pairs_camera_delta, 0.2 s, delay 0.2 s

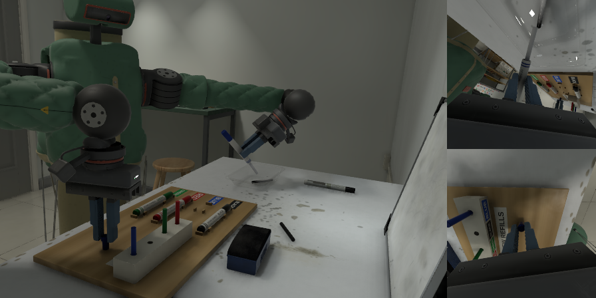R -203 144 586, -5 97 22, -98 -9 16, 14. L 57 7 988, -76 64 6, 27 40 -87, 15. Base. Camera 320, 5 -98 -22

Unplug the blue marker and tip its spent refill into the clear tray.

R: position x=+0 y=+1 z=+0 rotation rx=+0.1 ry=+0.0 rz=+0.0 grip=-14 | L: position x=+6 y=+3 z=+2 rotation rx=-4.5 ry=-2.5 rz=+8.4 grip=-15 | base forward=+0 left=+0 turn_left=+0.1
